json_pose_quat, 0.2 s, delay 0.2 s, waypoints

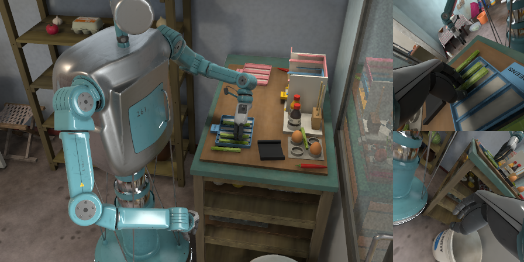R 351 -117 683, 0 0 -100, -10 100 0, 19, tips 15 30 124, 24 64 125, 6 64 126. L 328 330 822, 0 0 -100, -34 94 0, 15, tips 15 -32 124, 24 -61 125, 6 -61 125. Base. Camera 872 -911 1836, -42 69 -59, 87 50 -3
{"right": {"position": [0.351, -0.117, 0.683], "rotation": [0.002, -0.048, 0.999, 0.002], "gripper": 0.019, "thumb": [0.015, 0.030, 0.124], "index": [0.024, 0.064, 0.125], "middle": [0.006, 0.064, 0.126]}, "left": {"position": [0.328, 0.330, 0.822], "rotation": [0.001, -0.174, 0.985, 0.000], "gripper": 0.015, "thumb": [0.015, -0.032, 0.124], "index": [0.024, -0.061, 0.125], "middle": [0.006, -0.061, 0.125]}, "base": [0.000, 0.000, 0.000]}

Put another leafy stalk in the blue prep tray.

{"right": {"position": [0.350, -0.118, 0.683], "rotation": [0.001, -0.048, 0.999, 0.002], "middle": [0.006, 0.063, 0.126]}, "left": {"gripper": 0.023, "thumb": [0.015, -0.028, 0.124], "index": [0.024, -0.067, 0.125], "middle": [0.006, -0.065, 0.125]}}
